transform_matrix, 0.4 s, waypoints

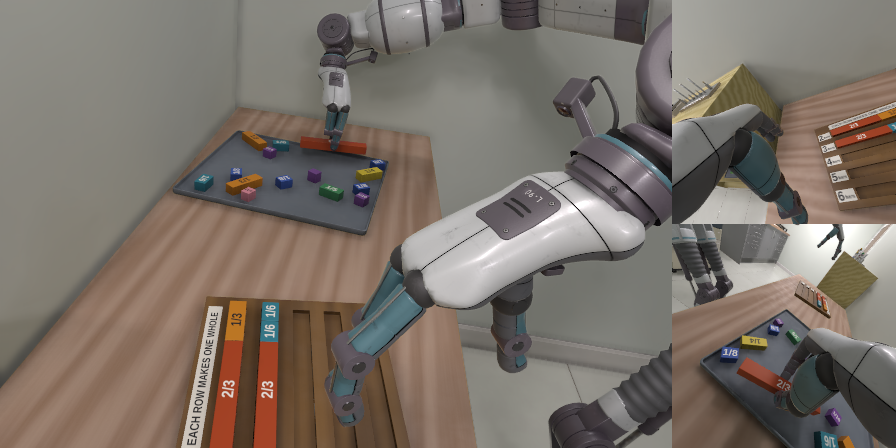R 567 -694 60, 0 0 -100, 14 99 0, 7, tips 21 39 153, 23 79 154, 9 54 82. L 650 233 261, 0 0 -100, -98 -18 0, 119, tips 22 14 152, 30 -130 154, 6 -130 154. Base. Camera 799 489 543, -19 -84 -51, -98 15 13
right matrix: -0.990 0.143 -0.002 0.567 0.143 0.990 -0.004 -0.694 0.001 -0.004 -1.000 0.060; gripper: 0.007; thumb: 0.021 0.039 0.153; index: 0.023 0.079 0.154; middle: 0.009 0.054 0.082
left matrix: 0.177 -0.984 -0.002 0.650 -0.984 -0.177 -0.004 0.233 0.004 0.002 -1.000 0.261; gripper: 0.119; thumb: 0.022 0.014 0.152; index: 0.030 -0.130 0.154; middle: 0.006 -0.130 0.154
base: 0.000 0.000 0.000

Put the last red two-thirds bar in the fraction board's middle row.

right matrix: -0.952 0.307 0.000 0.583 0.307 0.952 -0.004 -0.610 -0.001 -0.004 -1.000 0.084; gripper: 0.000; thumb: 0.022 0.045 0.152; index: 0.024 0.074 0.153; middle: 0.009 0.055 0.079
left matrix: 0.177 -0.984 0.000 0.650 -0.984 -0.177 -0.004 0.233 0.004 0.001 -1.000 0.262
